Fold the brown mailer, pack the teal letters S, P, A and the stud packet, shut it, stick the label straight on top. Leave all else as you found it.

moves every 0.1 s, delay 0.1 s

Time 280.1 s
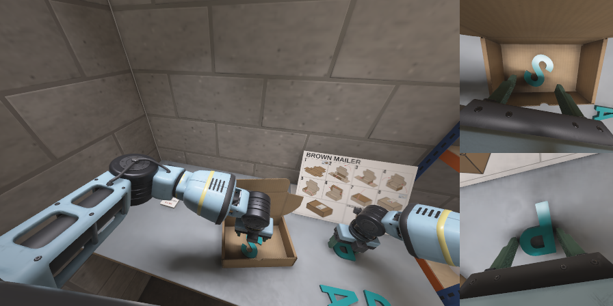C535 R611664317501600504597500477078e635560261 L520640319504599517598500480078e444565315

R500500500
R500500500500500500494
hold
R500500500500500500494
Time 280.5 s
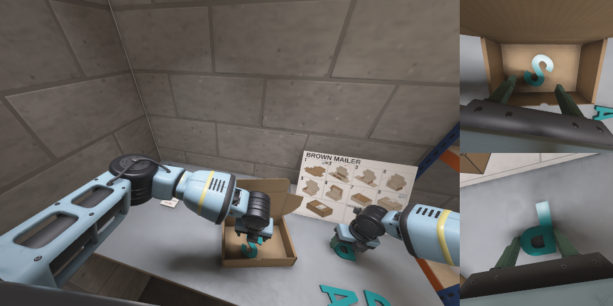C535 R611664317501600504597500477066e635560261 L520640319504599517598500480078e444565315

hold
R500500500500500500494
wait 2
R498483500500499500500 L494496488
R492467500500498500500 L487491475499500500500
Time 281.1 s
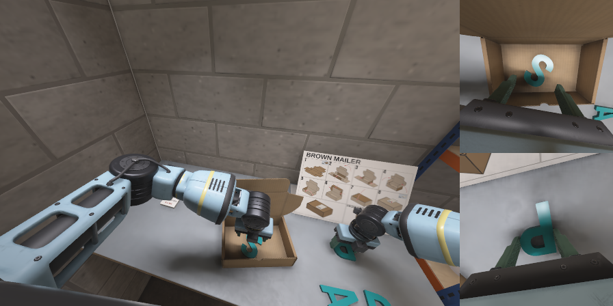C535 R611663317501600504597500477064e635560261 L520640318504599517598500480078e444565315

R476464500500493500500e502483499 L480487463498501500500
R460471500500488500500e496486509 L476486456
R452475501500485499500e493489515 L474484454498500501500
R450478501500484499500e490492519 L475485456497500501500e489494501
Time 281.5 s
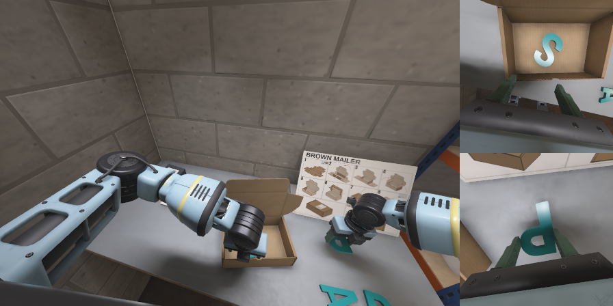C535 R599649318501600505599500490064e636554260 L511634301504599515598500479078e438563316

R449480500500484500500e487493521 L480488463497500500500e492495501
R449482500501484500500e484492523 L486490473
R447489498500484500500e479495527 L492495485
R446493498500485500500e475498530 L497498495499500501500
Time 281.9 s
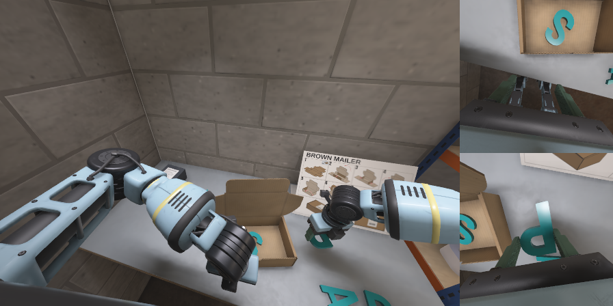C535 R577641318500600506599499514064e630550269 L503629287504599512598499479078e434561316

R445498498499485500500e471502531
R445503497499484500500e467505531
R446502499500485501500e464504530
R445501501500485501500 L500501500
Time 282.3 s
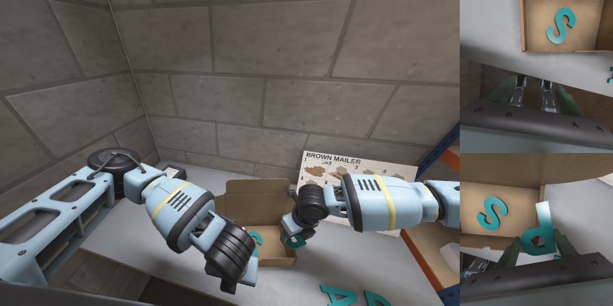C535 R553640317499600505593499537064e617550283 L503629287503599512598500479078e434561316

R445499504499485500500
R448497507499486500500
R457498506500489500500e463502517
R467498504500492500500e472500512
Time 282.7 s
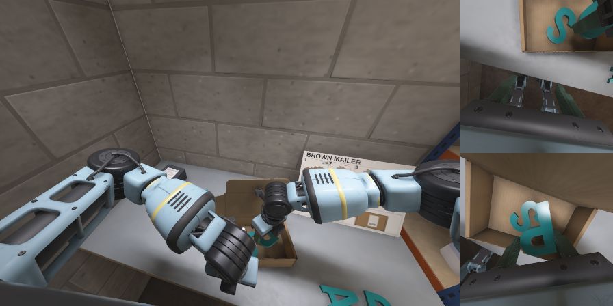C535 R530640318498600503583500556064e600553294 L503629286503599511598500479078e434561316

R479498503500495501500e483500507
R489500501500497501500
R496499501
hold
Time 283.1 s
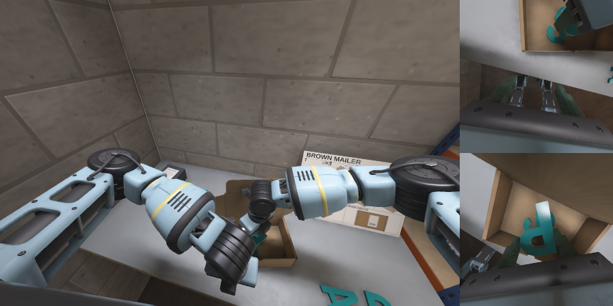C535 R521639319497600503579500562064e591553298 L503629286503599511598500479078e434561316

hold
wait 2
R501511499
R501524497
R500535497
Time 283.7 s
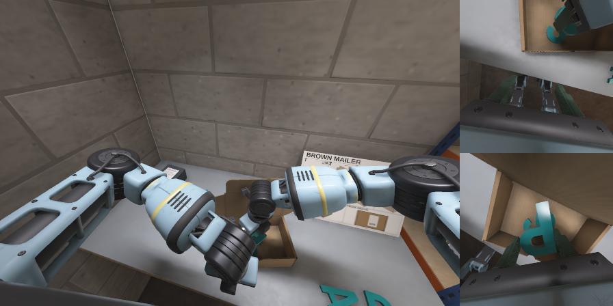C535 R522641319497600504579500562064e590554298 L503629286503599511598500479078e434561316

R499539499
R500535500e491519499
R500525500501499500500
R500516501
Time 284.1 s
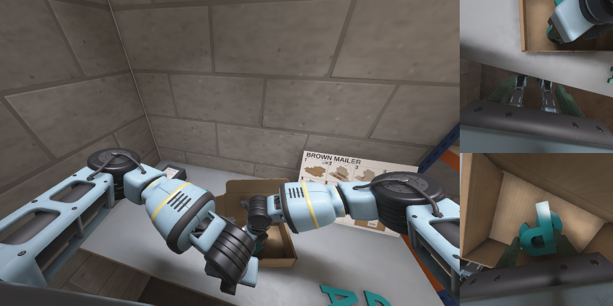C535 R521657318497600503579500562064e587564298 L503629286503599511598500479078e434561316

R500512499500500500516
R500505500
hold
hold
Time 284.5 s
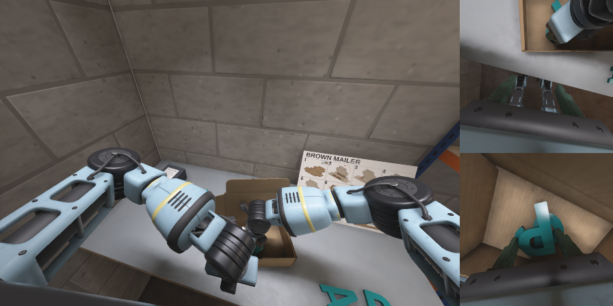C535 R522661319497600504578500562079e586566298 L503629287503599512598500479078e434561316

hold
hold
R500489499
R501472499
R506456500499498500500
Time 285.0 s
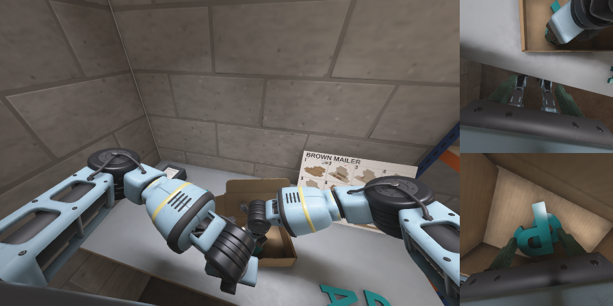C535 R522660318497600503578500562080e587565298 L503629286503599511598500479078e434561316

R513452496497495499500e519466498
R526457493496490500500e528468492
R539466490494486500500e537475485
R547475488493484500500e541482479
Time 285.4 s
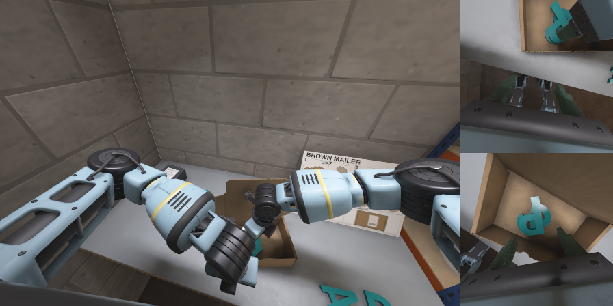C535 R528640317497600500573502568080e596552296 L503629286503599511598500479078e434561316

R549483485494482501497e541487476
R549493481496481501500
R549504477499481500500 L500500500
R547512475501482500500
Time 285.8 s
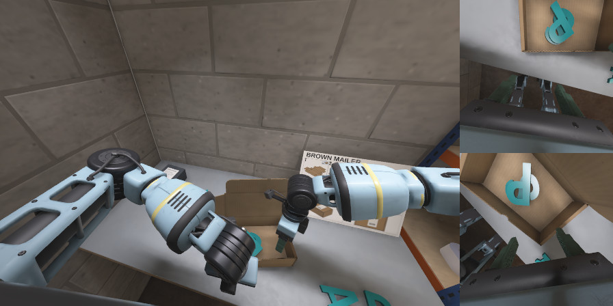C535 R548633311497600492553509584077e614547286 L503629286503599511598500479078e434561316

R544517473503482500500
R542519471503482499500e530503465
R539520469503482499500e528507462
R537520468503482499500e529515455
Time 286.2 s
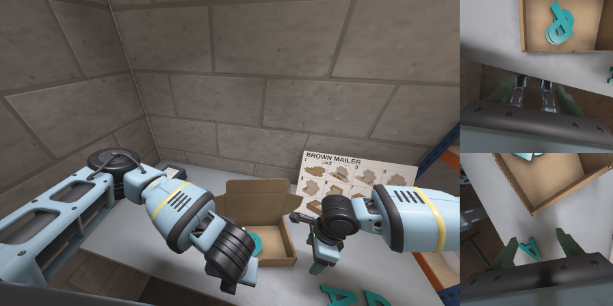C535 R568639299499600495527505596077e629548271 L503629287503599511598500479078e434561316

R535520467503482499500e527518452
R528515473503486499500e520514459
R519511481502490499500e513510469
R511506489501494499500
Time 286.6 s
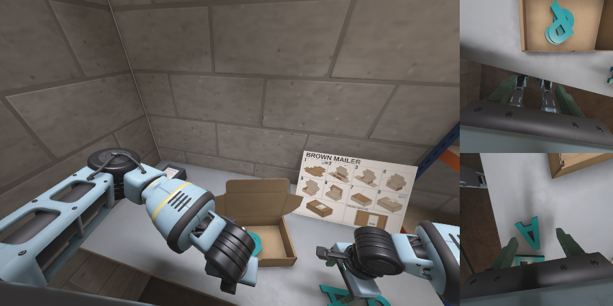C535 R582647285500600499502501600077e640555251 L503629286503599511598500479078e434561316

R506503495500497500500
hold
R501501499500500500500
hold
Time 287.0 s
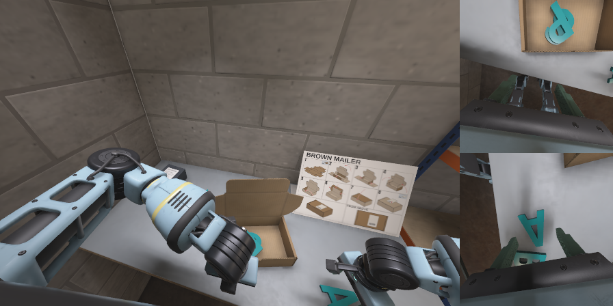C535 R586649282501600500496500600077e642556246 L503629287503599511598500479078e434561316

hold
hold
R502508499
R504517498500499500500
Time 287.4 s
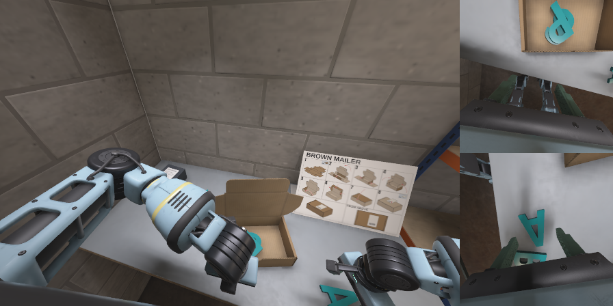C535 R586649282501600500496500600077e642556246 L503629287503599511598500479078e434561316

R504526498
R503530498
R501526499e496516504
R500518499
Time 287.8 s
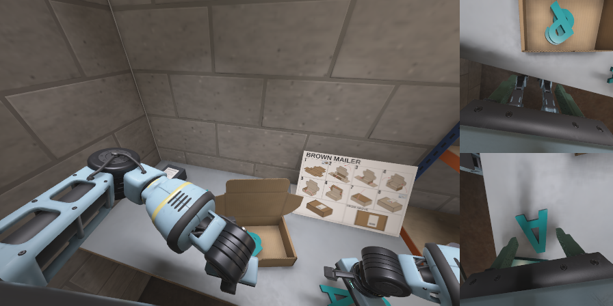C535 R587659281501600500495500600077e641560248 L503629287503599511598500479078e434561316

R500509500
hold
hold
R500501500500500500494
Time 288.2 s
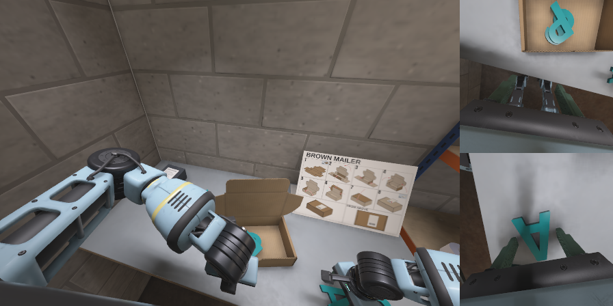C535 R588664281501600500495500600078e640563249 L503629287503599512598500479078e434561316

hold
R500501501501500500494
hold
R501501500500500500494
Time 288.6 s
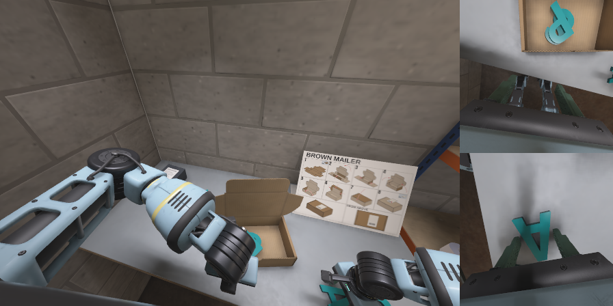C535 R587664281501600500495500600066e640563249 L503629287503599511598500479078e434561316

hold
R500501501501500500494
hold
R500501500500500500494
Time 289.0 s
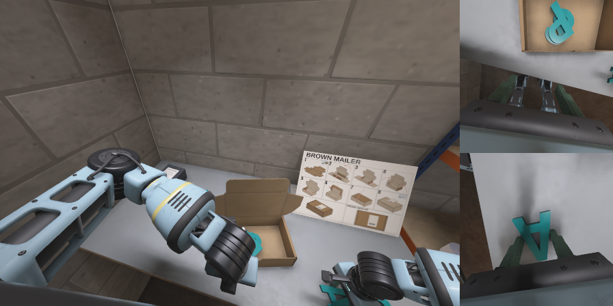C535 R588664281501600500495500600054e640563248 L503629287503599511598500479078e434561316

hold
R500501502501500500494
hold
R500501501501501500494
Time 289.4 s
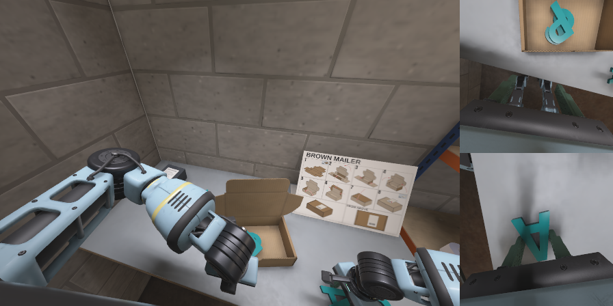C535 R588664281501600500494500600049e640563248 L503629287503599511598500479078e434561316

hold
hold
R499486502500499500500
R495471505
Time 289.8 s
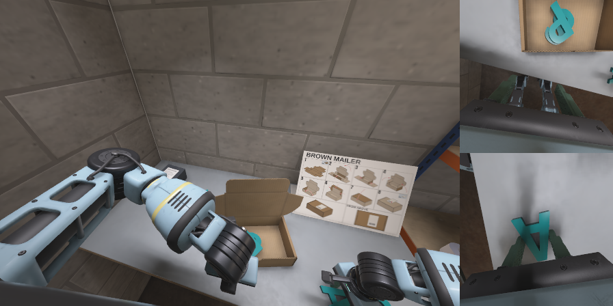C535 R588664281501600500495500600048e640563248 L503629287503599511598500479078e434561316

R482466511500495500500
R468469517500490499500
R460472523500488499500
R457476526500487500500
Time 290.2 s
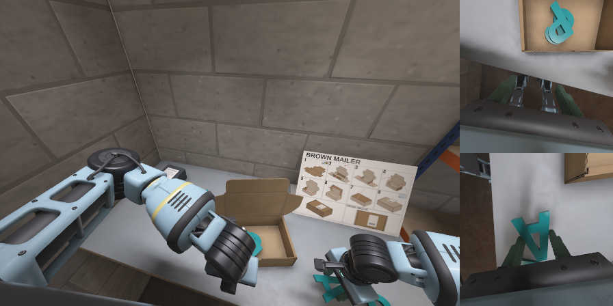C535 R578649287501600500485500599048e639560253 L503629287503599511598500479078e434561316

R456479526500487500500e473493546
R456481525500487500500e469492545
R455485527500487500500e466495542
R454491528500486501500e462498540
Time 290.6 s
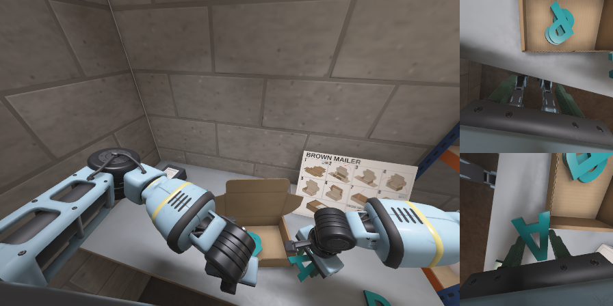C535 R559641298501600501466500594048e627557272 L503629287503599511598500479078e434561316

R454497529500486501500
R454501529500486500500
R454501529500486500500
R455501527501486500500
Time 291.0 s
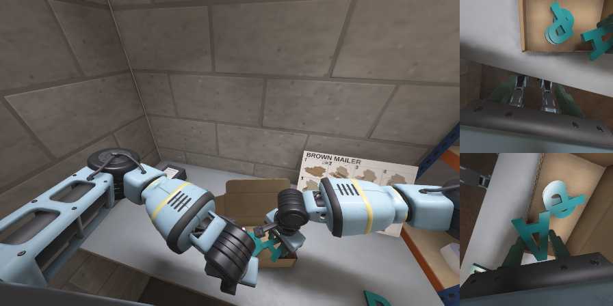C535 R538639311501600500446501584048e609558288 L503629286503599511598500479078e434561316

R464501522501489501500
R474501516501492501500
R485500510500495500500
R492500505500498500500
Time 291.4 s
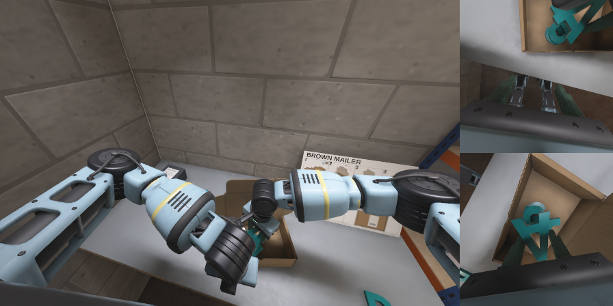C535 R524640319501600501434500575048e594560296 L503629286503599511598500479078e434561316

hold
hold
hold
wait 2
R501517500500499500500e496506500
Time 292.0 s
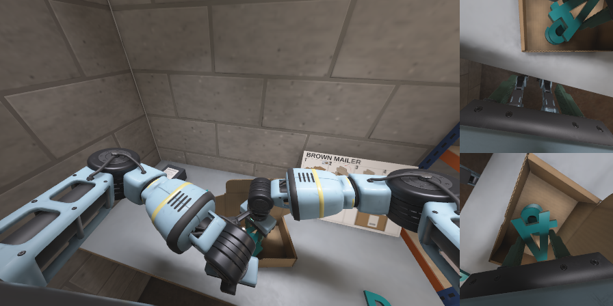C535 R523640320501600501433500575048e592560297 L503629286503599511598500479078e434561316

R501534499
R500541499
R500538500
R500527500
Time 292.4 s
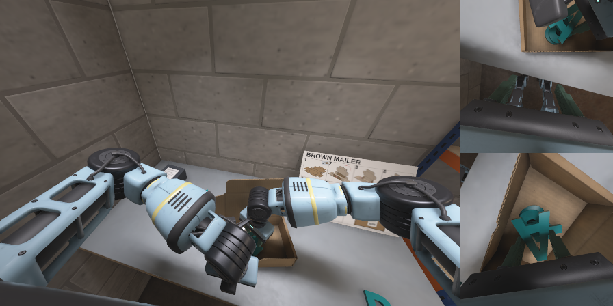C535 R523652320501600500433500574048e589566297 L503629286503599511598500479078e434561316

R500514500500500500516
hold
hold
R501505499
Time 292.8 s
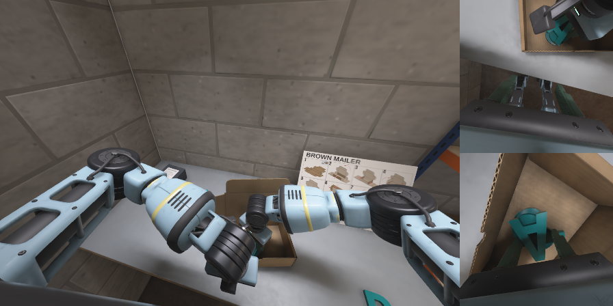C535 R523659321501600500433500574064e588571296 L503629287503599512598500479078e434561316

hold
hold
hold
R502488498501500500500 L487503513501500500503
R502471498e509480502 L474507526501500500505
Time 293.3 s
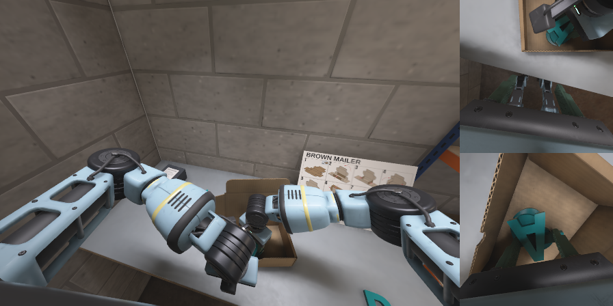C535 R523659321501600500433501574064e588571296 L503629287503599511598500479078e434561316

R500459501 L465508533501501499500
R500462499 L462510535501501499503
R500477499 L461511536502501500500
L461510537502501500500
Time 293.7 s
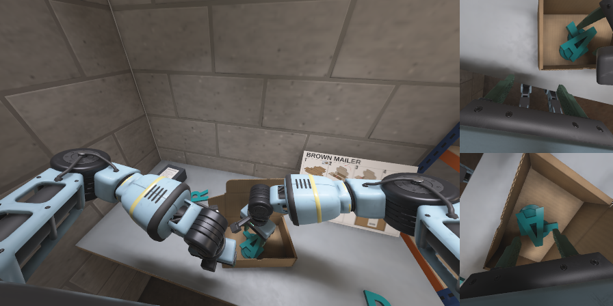C535 R524644320501600501433500574064e592562297 L489632300504599513598499479086e415559313

R501500500500500500500 L461510537502501500500e459492483
L460510537502501500504
L460510536
L459510534501501500500
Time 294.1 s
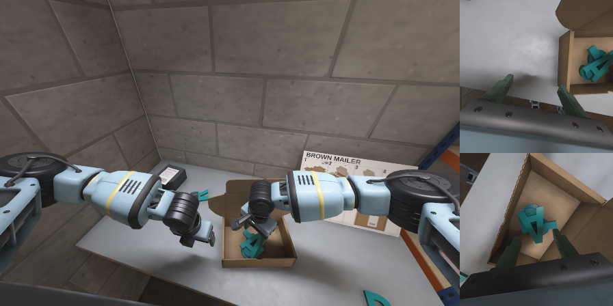C535 R524642320501600501433500574064e592561297 L472637316504599516597499477090e396557305

L459510534502501500500
L459510535502501500505e478496484
L460510535e483496487
L460509536502501500500e486499488
